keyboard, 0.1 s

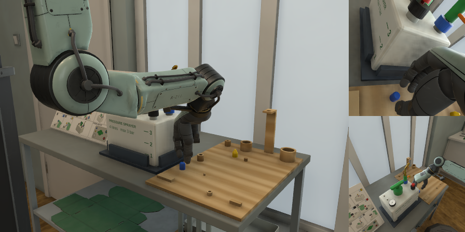R 29 329 841, 0 100 0, -23 0 97, 28, tips 20 33 149, 30 79 150, 8 80 150, -13 48 80. Base. Camera 385, 0 24 97, 100 1 0

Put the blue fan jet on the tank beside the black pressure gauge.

> a3 f7 x1
